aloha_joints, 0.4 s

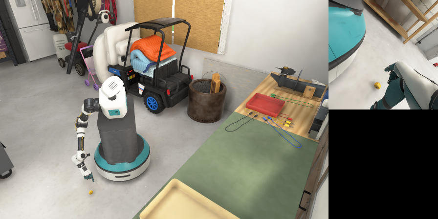R joints -4 25 90 70 -35 -75, 277 -299 152, 0 0 -100, 74 67 0, 71, tips 15 -12 123, 16 105 124, 6 43 74, -10 40 66, -22 40 59. Torso joints 6. Base. Camera 1693 178 1784, -82 12 -55, 15 99 0
[-0.061, 0.440, 1.572, 1.215, -0.607, -1.308, 0.74, 0.015, -0.012, 0.123, 0.016, 0.105, 0.124, 0.006, 0.043, 0.074, -0.010, 0.040, 0.066, -0.022, 0.040, 0.059, 0.006, 0.000, 0.000, 0.000]

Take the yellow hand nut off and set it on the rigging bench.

[0.050, 0.356, 1.442, 1.083, -0.588, -1.252, 0.45, 0.015, 0.010, 0.124, 0.015, 0.088, 0.126, 0.006, 0.044, 0.074, -0.010, 0.040, 0.066, -0.022, 0.040, 0.059, 0.006, 0.000, 0.000, 0.000]
